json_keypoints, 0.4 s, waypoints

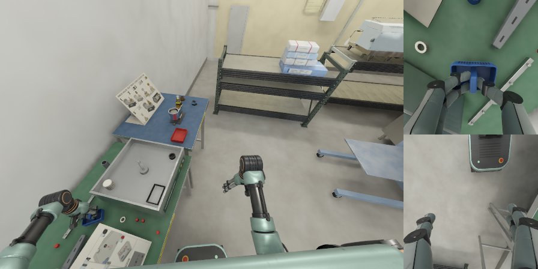R 395 -213 954, 0 0 -100, 0 100 0, 126, tips 0 -75 146, 12 74 147, -12 74 147. L 346 561 844, 0 0 -100, -28 96 0, 7, tips 0 17 145, 12 -7 146, -12 -7 146. Base. Camera 133 -3 1661, 67 -5 -74, -7 -100 0
{"right": {"points": [395.6, -213.3, 1074.1, 395.3, -286.5, 954.2, 395.3, -140.4, 954.0], "thumb": [0.0, -74.9, 145.6], "index": [11.5, 73.6, 146.7], "middle": [-11.5, 73.6, 146.7]}, "left": {"points": [346.4, 561.3, 963.6, 342.5, 574.2, 843.6, 350.0, 548.6, 843.6], "thumb": [0.0, 16.8, 144.8], "index": [11.5, -7.2, 145.9], "middle": [-11.5, -6.8, 146.2]}, "base": [0.0, 0.0, 0.000]}

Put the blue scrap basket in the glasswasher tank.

{"right": {"points": [395.1, -213.5, 1074.3, 394.8, -286.6, 954.4, 394.8, -140.5, 954.3]}, "left": {"points": [345.4, 467.5, 1093.1, 331.9, 477.4, 973.8, 343.3, 461.0, 972.9], "thumb": [0.0, 2.1, 138.4], "index": [11.5, 3.0, 141.0], "middle": [-11.5, 3.6, 141.3]}, "base": [0.0, -0.1, 0.000]}
